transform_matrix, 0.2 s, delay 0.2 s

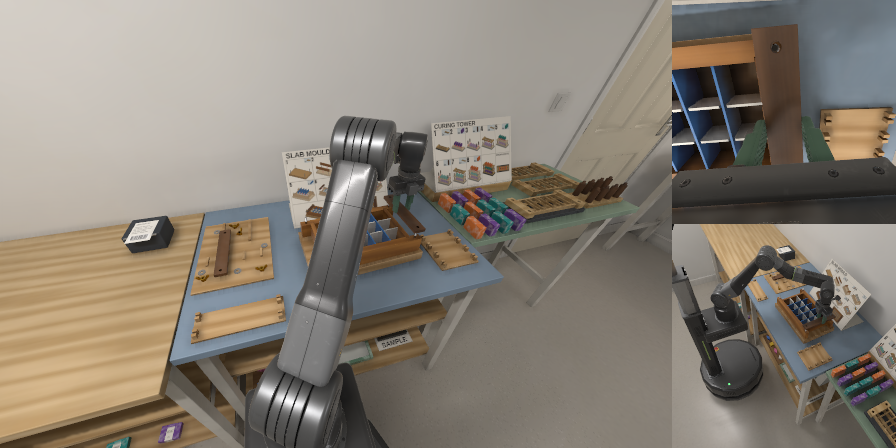R 550 -437 991, 0 0 -100, 5 -100 0, 39. Base. Camera -85 -25 1490, 75 -20 -62, -26 -97 0
matrix: 0.999 0.053 0.003 0.550 0.053 -0.999 0.002 -0.437 0.003 -0.002 -1.000 0.991; gripper: 0.039
base: 0.000 0.000 0.000

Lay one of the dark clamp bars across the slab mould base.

matrix: 0.999 0.053 0.004 0.551 0.053 -0.999 0.002 -0.435 0.004 -0.002 -1.000 0.991; gripper: 0.000
